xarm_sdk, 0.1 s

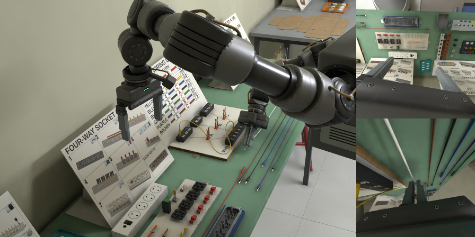R 495 -134 39, -14 69 -71, -98 -20 0, 7. L 450 470 429, 0 0 -100, 0 100 0, 110. Base. Camera -252 1170 998, 56 -67 -49, -78 -62 -5
right.set_servo_cartesian([495.1, -134.5, 38.7, -179.8, 45.1, -78.3])
right.set_gripper_position(58)
left.set_servo_cartesian([449.9, 470.4, 429.2, 180.0, 0.0, -180.0])
left.set_gripper_position(850)
base.move(0.0, 0.0, 0.0)

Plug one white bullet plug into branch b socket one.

right.set_servo_cartesian([490.4, -107.5, 70.0, -179.9, 45.1, -78.3])
right.set_gripper_position(0)
left.set_servo_cartesian([449.8, 470.6, 429.1, 180.0, 0.0, -180.0])
